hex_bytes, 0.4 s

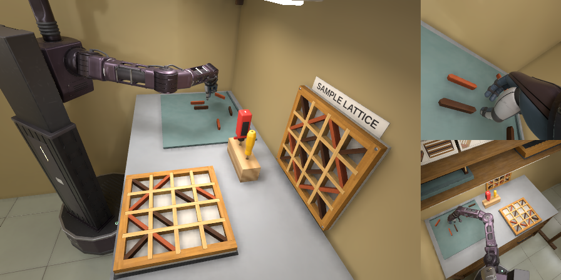R 13 526 1075, -2 100 2, 13 -1 99, 19, tips 13 24 105, 20 55 105, 6 55 105, -8 34 55, -18 32 50. Base. Camera 614, 3 61 79, 100 -5 0

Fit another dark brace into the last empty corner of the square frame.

5F87EB8017F47D9D91C28800800800800800800800800800800800800800800800800800800
